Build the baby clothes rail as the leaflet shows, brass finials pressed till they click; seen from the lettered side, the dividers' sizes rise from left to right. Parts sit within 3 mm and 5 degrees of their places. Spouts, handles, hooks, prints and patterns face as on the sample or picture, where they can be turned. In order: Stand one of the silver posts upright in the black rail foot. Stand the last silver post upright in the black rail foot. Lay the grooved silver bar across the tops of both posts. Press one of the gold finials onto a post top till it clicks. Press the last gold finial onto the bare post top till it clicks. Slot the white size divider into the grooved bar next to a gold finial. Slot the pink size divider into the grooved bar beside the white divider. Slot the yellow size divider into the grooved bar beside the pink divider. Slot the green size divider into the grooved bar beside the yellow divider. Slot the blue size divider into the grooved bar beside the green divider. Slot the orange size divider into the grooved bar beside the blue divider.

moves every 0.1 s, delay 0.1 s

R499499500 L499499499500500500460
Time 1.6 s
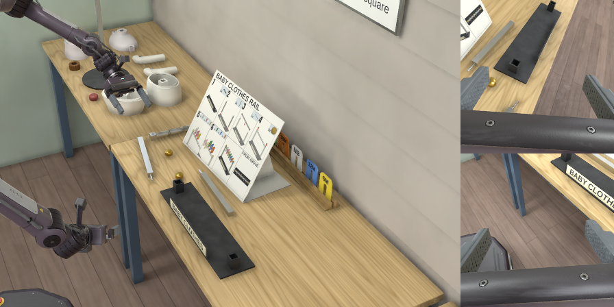C535 R406808589510553584599494491110e356704518 L416798734555550433432481429110e317713765

L502494491500500500460
L506486477500500500460
R499500499 L509482464
L509482454500500500460
L506492450500500500460
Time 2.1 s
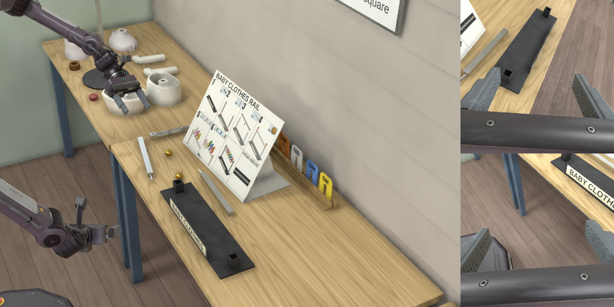C535 R406808590510553584599494491110e356704518 L419793723555550433432480429077e316712765

L501507449
L497516457
L496516470
L496511483
hold
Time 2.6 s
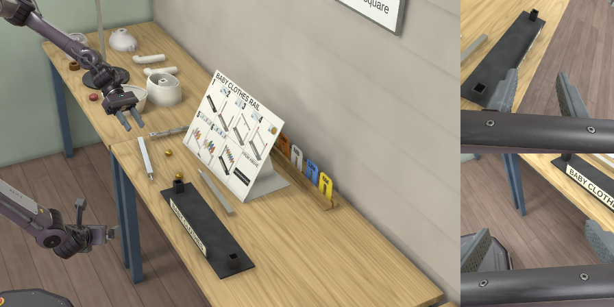C535 R406808589510553584599494491110e356704518 L420797701555550433432480430044e318719762

hold
L499500501
hold
L499499500 B501501500
B505505500
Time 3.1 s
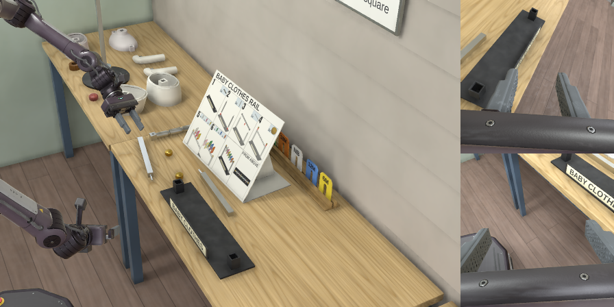C535 R406808589510553584599494491110e356704518 L420798700555550433432480429044e319720761

B512512500
B520520500
B528528500
B535534500
B539539500
